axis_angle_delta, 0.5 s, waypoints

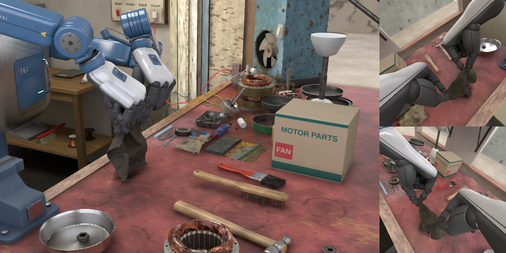R 709 -372 1040, -21 18 -96, 95 26 -15, 0, tips 19 59 177, 26 74 179, 9 64 89, -14 61 80, -31 59 72. L 712 -247 1033, -21 -14 -97, -89 43 14, 0, tips 23 -61 177, 25 -80 180, 9 -64 89, -15 -61 79, -31 -59 72. Camera 1199 -1400 1452, -27 90 -34, 96 28 0

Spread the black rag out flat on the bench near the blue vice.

right position: 6.4 -0.6 -5.5; rotation: 0.07 1.00 -0.07 7.3; thumb: 0.5 2.7 -1.1; index: 0.3 -2.9 -1.3; middle: 0.0 0.0 0.0; ring: 0.0 0.0 0.0; little: 0.1 0.0 0.1
left position: 6.7 -0.5 -5.1; rotation: 0.07 1.00 0.03 7.8; thumb: 0.1 -2.7 -1.1; index: 0.3 2.8 -1.2; middle: 0.0 0.0 0.0; ring: 0.0 0.0 0.0; little: 0.1 0.0 0.0
